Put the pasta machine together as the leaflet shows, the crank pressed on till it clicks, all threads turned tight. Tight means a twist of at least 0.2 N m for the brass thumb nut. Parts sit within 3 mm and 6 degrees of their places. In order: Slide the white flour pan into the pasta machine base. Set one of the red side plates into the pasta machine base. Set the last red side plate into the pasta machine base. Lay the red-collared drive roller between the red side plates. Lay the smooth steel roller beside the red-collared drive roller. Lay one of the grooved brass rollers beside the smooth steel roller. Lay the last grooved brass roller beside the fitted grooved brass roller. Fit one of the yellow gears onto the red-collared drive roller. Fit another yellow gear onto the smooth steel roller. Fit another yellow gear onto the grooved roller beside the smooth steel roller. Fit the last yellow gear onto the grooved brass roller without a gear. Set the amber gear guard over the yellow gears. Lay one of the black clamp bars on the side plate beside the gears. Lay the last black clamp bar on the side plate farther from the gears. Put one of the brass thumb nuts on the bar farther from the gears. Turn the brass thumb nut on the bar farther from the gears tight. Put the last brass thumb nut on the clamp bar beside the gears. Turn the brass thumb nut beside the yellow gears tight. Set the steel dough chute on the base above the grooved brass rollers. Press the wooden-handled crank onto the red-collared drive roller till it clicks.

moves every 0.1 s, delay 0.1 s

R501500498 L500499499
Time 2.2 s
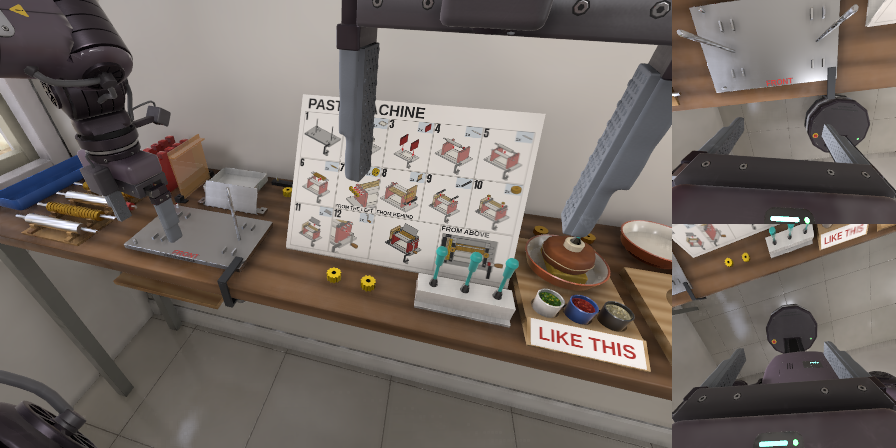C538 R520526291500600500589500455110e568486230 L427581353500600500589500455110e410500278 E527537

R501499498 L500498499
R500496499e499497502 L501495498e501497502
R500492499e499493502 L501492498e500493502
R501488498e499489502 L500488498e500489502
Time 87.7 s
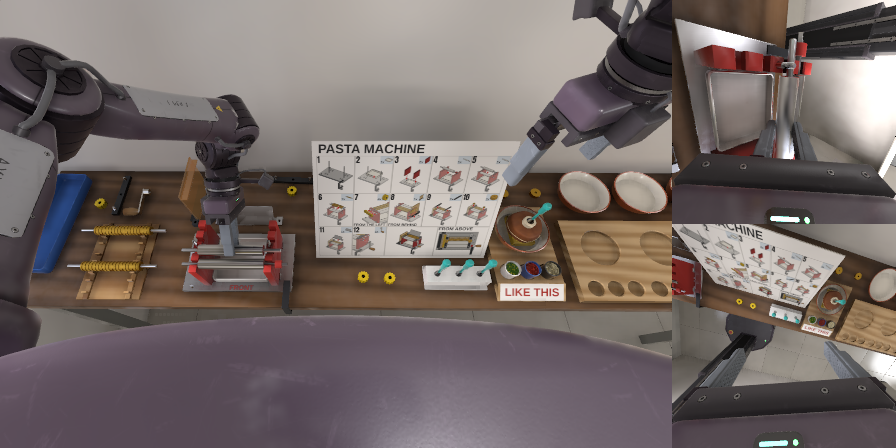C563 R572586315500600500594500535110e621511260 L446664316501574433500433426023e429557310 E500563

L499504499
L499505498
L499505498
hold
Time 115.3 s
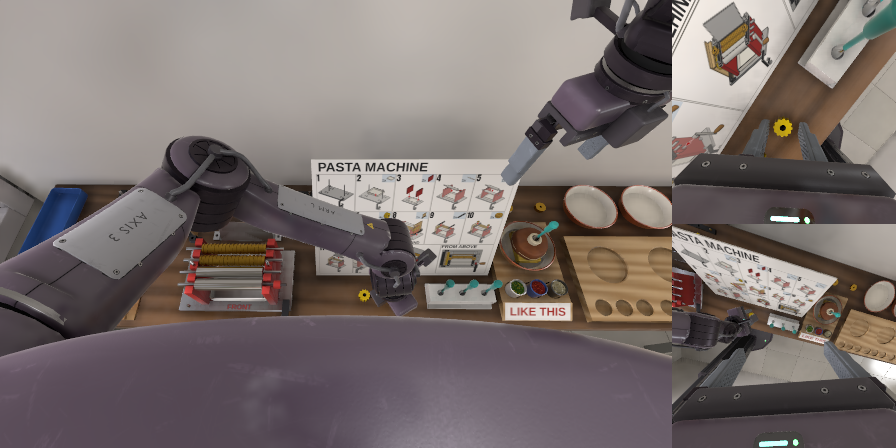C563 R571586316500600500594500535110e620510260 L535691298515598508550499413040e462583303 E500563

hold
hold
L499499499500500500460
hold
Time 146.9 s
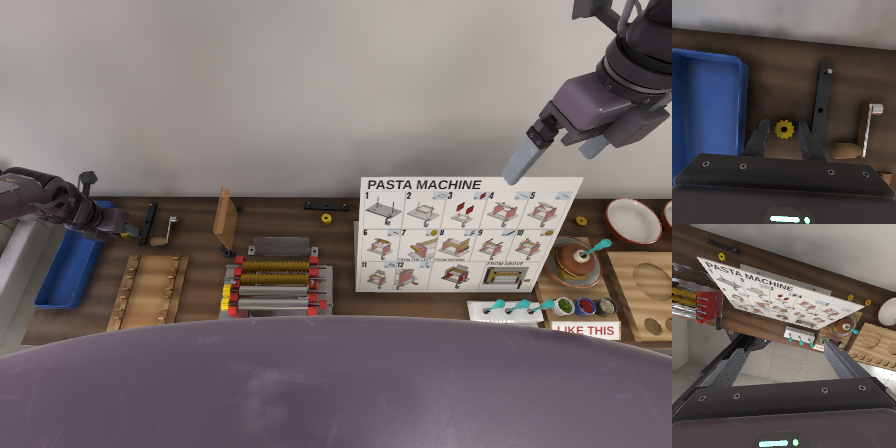C563 R572586316500600500594500535110e621511260 L366691340500598518600500500040e386568277 E500563

L501498499500500500460
hold
hold
hold
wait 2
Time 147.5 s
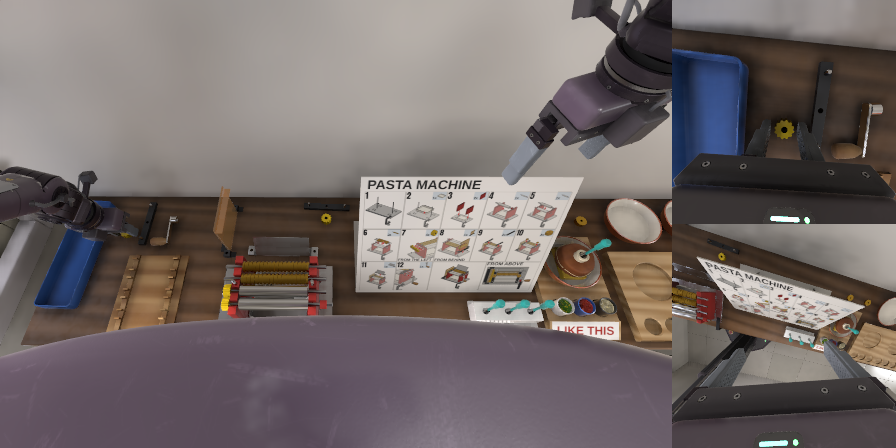C563 R572586316500600500594500535110e621511260 L366691340500598518600500500025e386568277 E500563

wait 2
L501498499
L501491499
L501482499
L502476499500500495500
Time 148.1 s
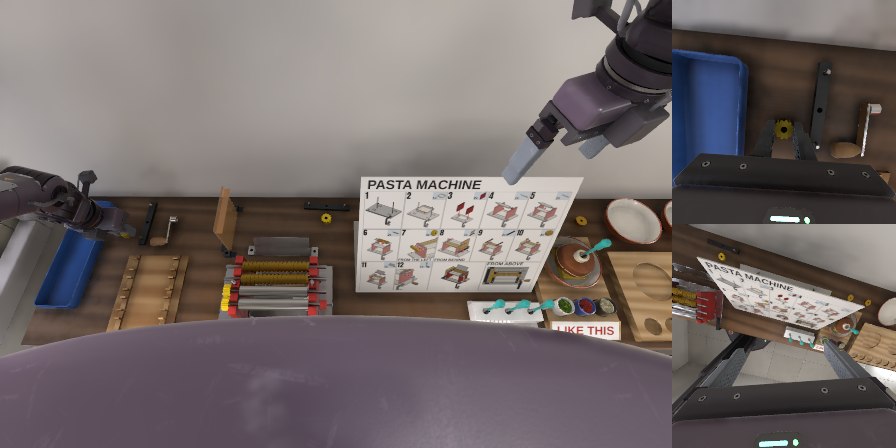C563 R572586316500600500594500535110e621511260 L366689340500598518600500500024e384565275 E500563

L504474498500500490500
L509476495500500486500
L515480492500500483500
L522486488500500482500
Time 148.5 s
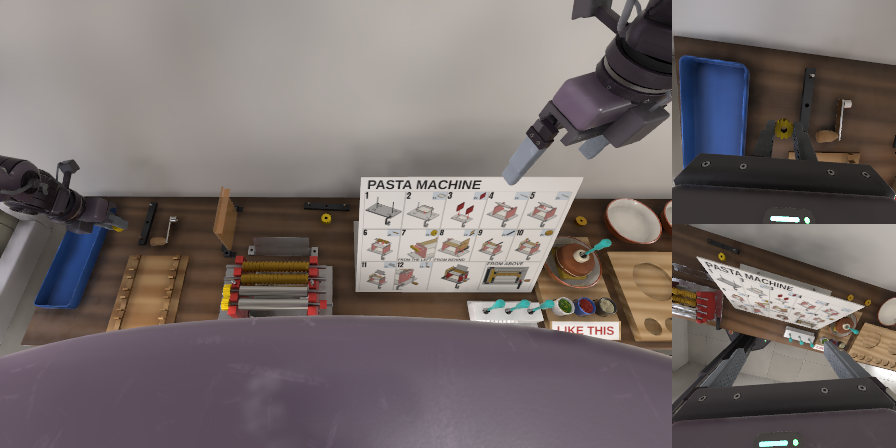C563 R572586316500600500594500535110e621511260 L369678339516597518599483500024e381561271 E500563

L528492484500500482500
L531495482500500482500
L531496482500500482500
L531495482500500482500
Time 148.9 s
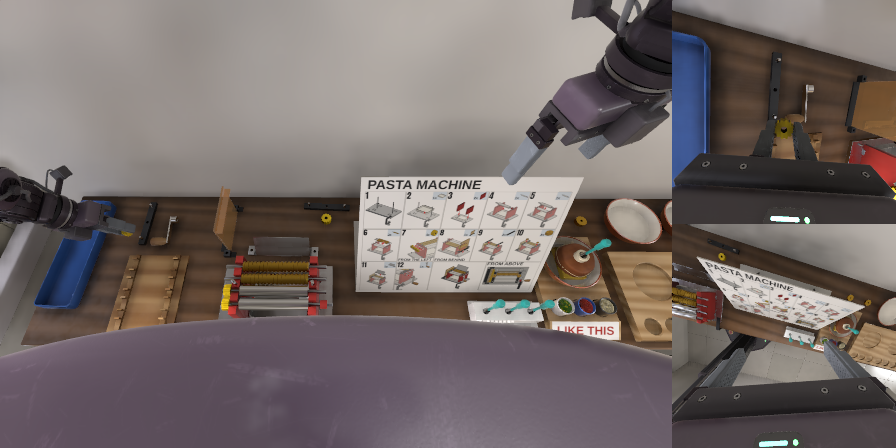C563 R572586316500600500594500535110e621511260 L381675332542589518590457500024e378561265 E500563

L531495482500500482500
L530495482500500482500
L531494482500501482500
L530494482500500482500
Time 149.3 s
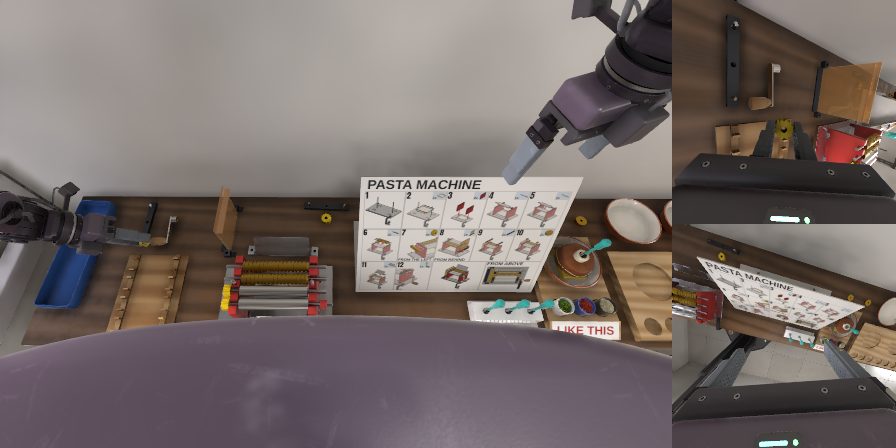C563 R572586316500600500594500535110e621511260 L393674326562576518577437500024e377563262 E500563

L529494482500500482500
L529494482500500482500
L529493482500500482500
L529493482500500482500
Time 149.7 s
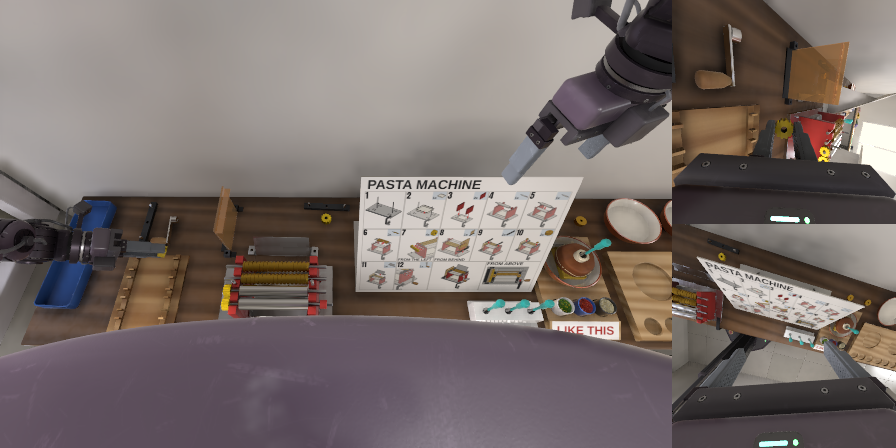C563 R572586316500600500594500535110e621510260 L407671317583553518554416500024e377569257 E500563

L529494483500500483500
L529494483500500483500
L528493482500500482500
L527493482500500482500
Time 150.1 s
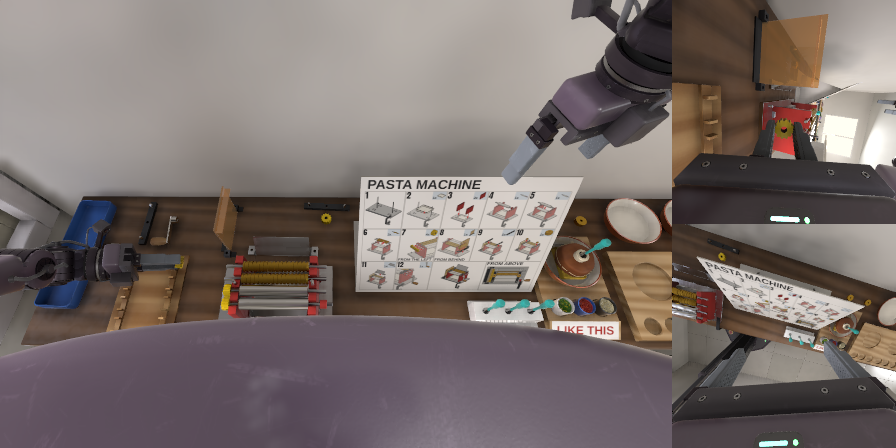C563 R572586316500600500594500535110e621510261 L420668310594529517530405500024e379576253 E500563

L528493482500500482500
L529494484500500484500
L529495486501500487500
L527496492501500492500
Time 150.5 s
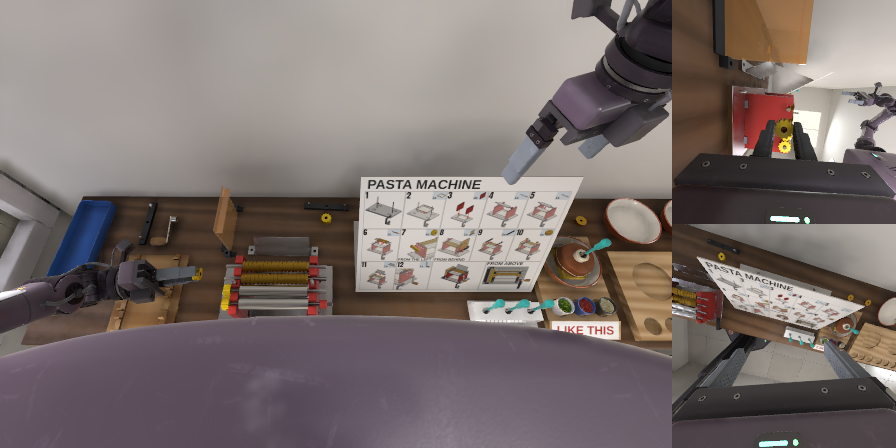C563 R572586316500600500594500535110e621510261 L432666303598504517505400500024e383585249 E500563

L523498497
L514499499
hold
hold
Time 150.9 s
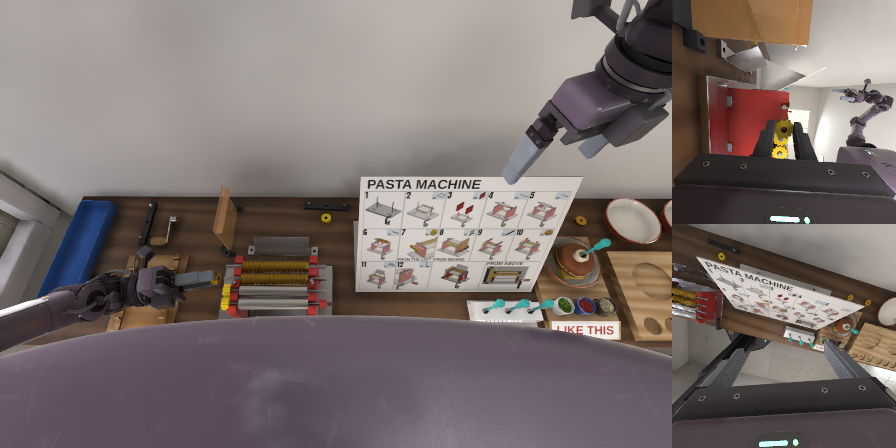C563 R572586316500600500594500535110e621510261 L440665302598500517500400499024e383587248 E500563

hold
hold
hold
L502500499
L504500500500499500500
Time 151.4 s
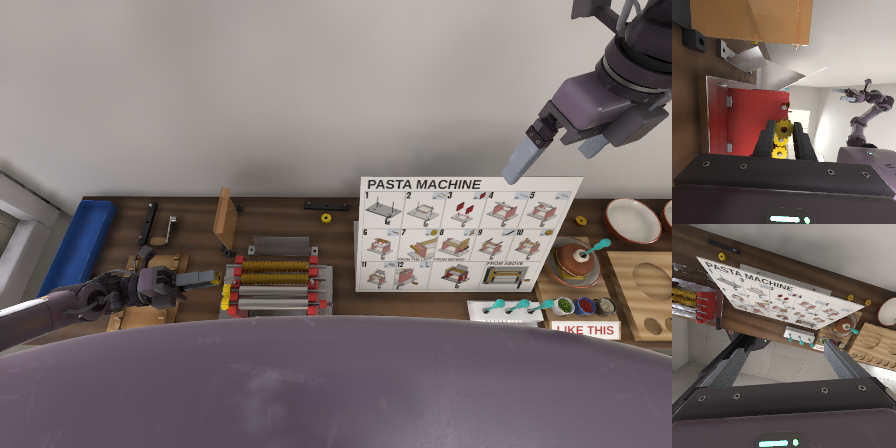C563 R572586316500600500594500535110e621510261 L440665302598500517500400499024e383587248 E500563

L506500500
L506501499
L506500499
L506499499
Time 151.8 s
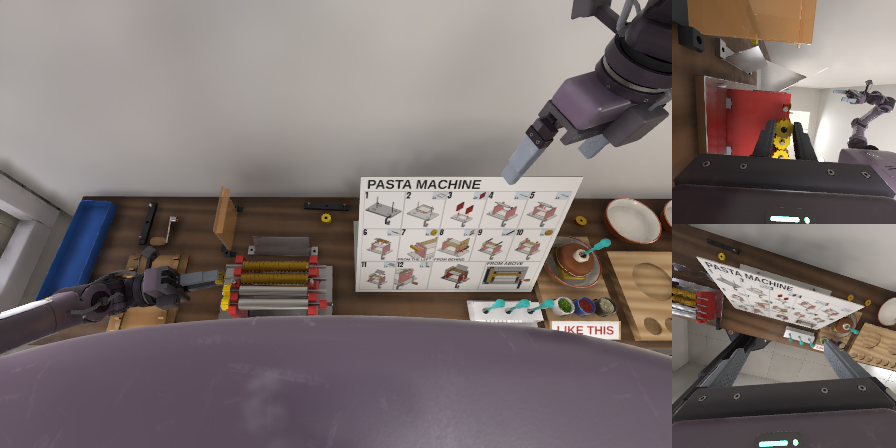C563 R572586316500600500594500535110e621510261 L442666302598500518500400499024e383587248 E500563

L506499499
L506500499
L501499499
hold
